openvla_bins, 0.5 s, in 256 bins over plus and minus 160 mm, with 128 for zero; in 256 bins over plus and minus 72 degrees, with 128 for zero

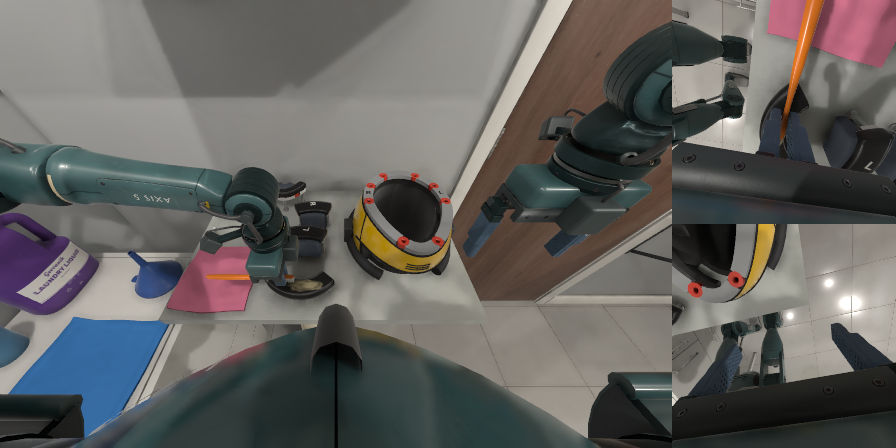R 252 32 317, 0 68 73, 100 0 0, 110. L -111 106 452, 0 68 73, 1 -73 68, 10. Base. Head 0 47. Camera 478, 0 -68 -73

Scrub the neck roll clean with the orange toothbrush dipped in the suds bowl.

128 128 128 128 128 128 255 128 133 133 128 128 128 0 128 128 128 128 128
